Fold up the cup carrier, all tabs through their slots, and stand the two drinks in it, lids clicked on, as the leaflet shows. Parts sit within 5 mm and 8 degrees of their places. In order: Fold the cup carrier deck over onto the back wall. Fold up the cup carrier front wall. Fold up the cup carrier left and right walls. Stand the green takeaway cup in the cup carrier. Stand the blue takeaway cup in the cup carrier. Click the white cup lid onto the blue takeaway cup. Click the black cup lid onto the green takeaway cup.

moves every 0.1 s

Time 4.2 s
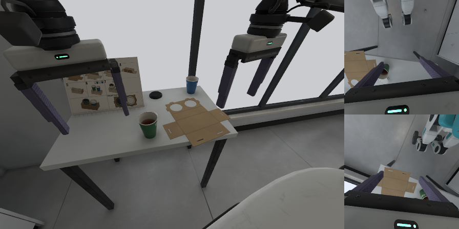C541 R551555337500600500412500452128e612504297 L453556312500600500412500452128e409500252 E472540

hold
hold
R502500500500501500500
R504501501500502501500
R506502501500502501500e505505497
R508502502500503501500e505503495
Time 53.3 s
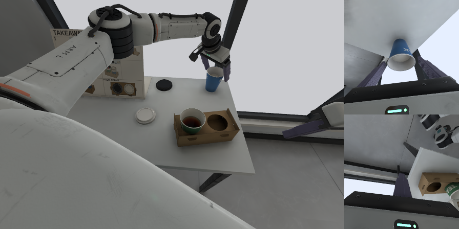C552 R595593305486596524401487495000e626534217 L557595394540587530440500580111e466529335 E530552

hold
hold
hold
hold
L500500500500500500496
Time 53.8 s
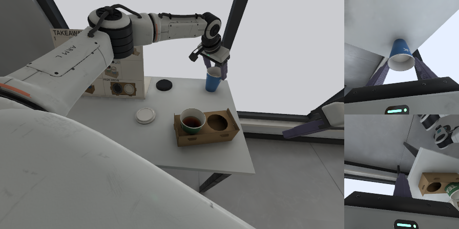C552 R595593305486596524401487495000e626534217 L557595394540587530440500580086e466529335 E530552

hold
hold
L500495500
L500489500
L501479500
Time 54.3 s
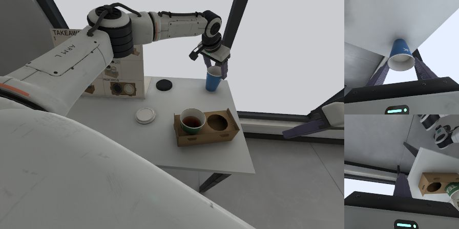C552 R595593305486596524401487495000e626534217 L557593394540587530440500580086e466529335 E530552

L499472499e499484499
L499474495e496483499
L498480488
L497485477
L495486467
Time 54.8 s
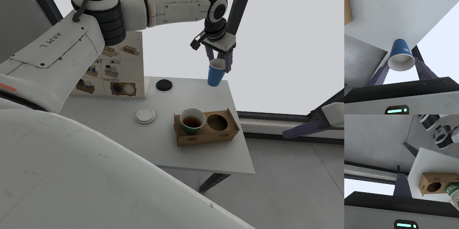C552 R594593305486596524401487495000e626534217 L556582388540587530440500580086e462521335 E530552

L493488457
L492488452e478479498
L493487451
L493486450
L493487450
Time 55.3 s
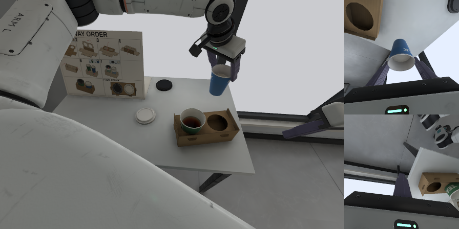C552 R595593305486596524401487495000e626534217 L553575363540586530440500580086e451511334 E530552

L493487450e492482494
L493487451e495481493
L493487451e497483493
L493488453e500485493
L494490458e502486493
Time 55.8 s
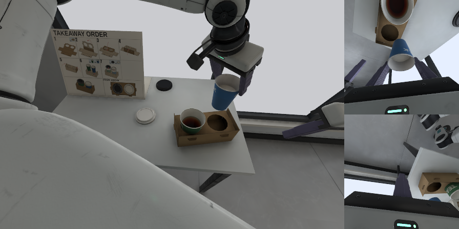C552 R595593305486596524401487495000e626534217 L549568336540586530440500580086e448501330 E530552

L496496467e504490495
L497502477
L498507487
L499509494
L500506498
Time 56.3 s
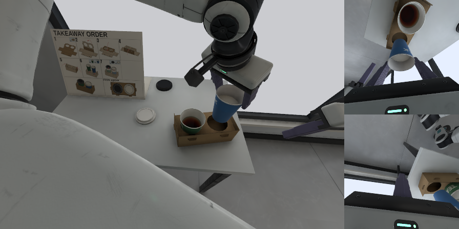C552 R595594305486596524401487495000e626534217 L547570325540587530440500580086e450499329 E530552

hold
hold
hold
hold
hold
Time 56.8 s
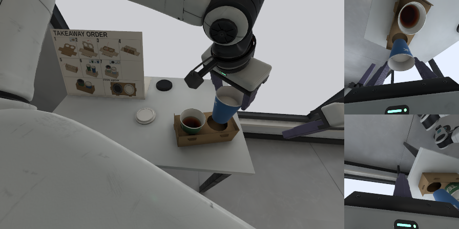C552 R594594305486596524401487495000e626534217 L547570325540587530440500580086e450500329 E530552

L500506500
L500514500
L501524500
L501530500e508511504
L500533500e508512504
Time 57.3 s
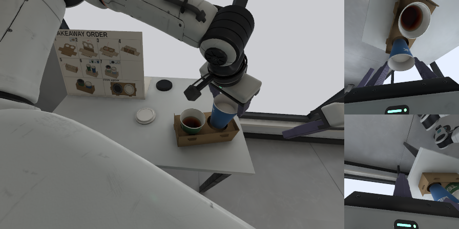C552 R595594305486596524401487495000e626534217 L547579325540587530440500580086e452504331 E530552

L500531500e507514505
L500525500e507512504
L500518500
L500513500
L500509500
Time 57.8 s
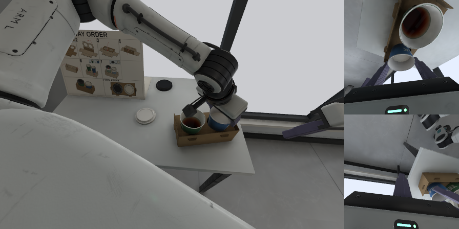C552 R595594305486596524401487495000e626534217 L548594325540587530440500580086e455510333 E530552

L499505500
L499503500500500500520
hold
hold
hold
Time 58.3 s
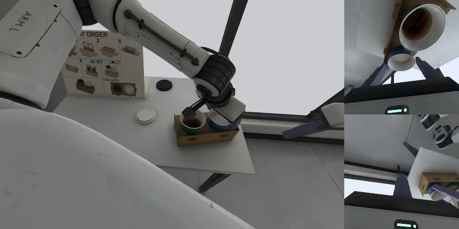C552 R595594305486596524401487495000e626534217 L547595325540586530440500580100e456511333 E530552

L500500500
hold
hold
L500490500
L499480500500500500514
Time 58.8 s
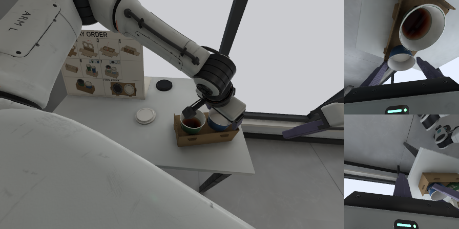C552 R595594305486596524401487495000e626534217 L547594325540587530440500580106e455510333 E530552

L492477501499500501500
L481480504498500502500
L467487508497500504500e466492498
L454494511496500506500e457496497
L448498512495500507500e452502496
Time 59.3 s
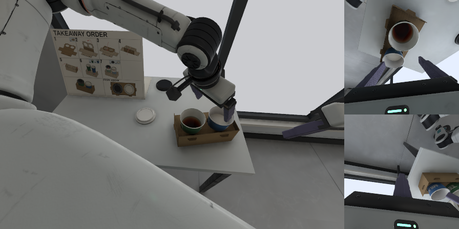C552 R594594305486596524401487495000e626534217 L533585329536590526440500580120e440505332 E530552

L447499513495500507500e451506494
L446499513495500507500e452508491
L446499512495500507500
L446499512495500507500
L446500513496500508500
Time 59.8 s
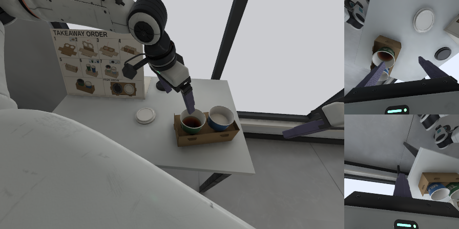C552 R595593305486596524401487495000e626534217 L504583335525595517441501581120e412511326 E530552

L446503513495499508500
L447507512495499508500e469514484
L449516512494500509500
L454527510494500510500
L465540507494500510500
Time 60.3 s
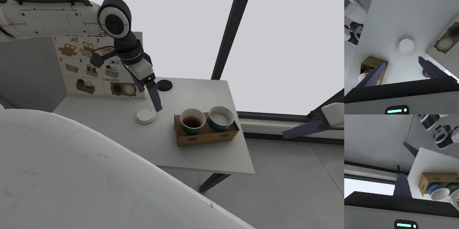C552 R595594305486596524401487495000e626534217 L477591341511599507441501581120e396521318 E530552

L477544505495500509500
L487538502496500507500
L495527500497499505500e510500508
L498513500e508497505
L500503500
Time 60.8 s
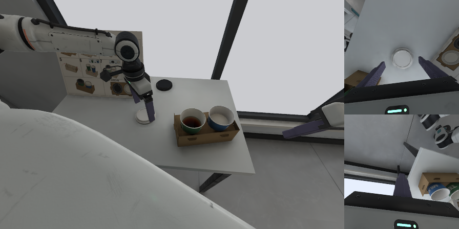C552 R594593305486596524401487495000e626534217 L470607342500600499440500580120e400523322 E530552

L500500500
hold
hold
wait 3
L500510501500501500500
L499519502e502511503
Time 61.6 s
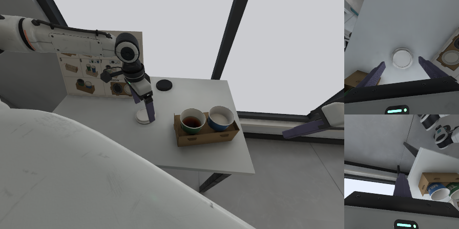C552 R595593305486596524401487495000e626534217 L470609343500600500441500580120e400524322 E530552

L499521502e502511503
L500518501e503508503
L500511501501500500500
L500505500501500500466
L500503499
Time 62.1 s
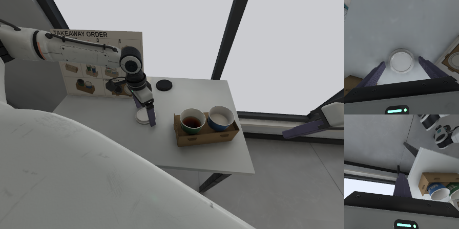C552 R595594305486596524401487495000e626534217 L469617343500600500441500581120e401527323 E530552

hold
hold
hold
hold
hold
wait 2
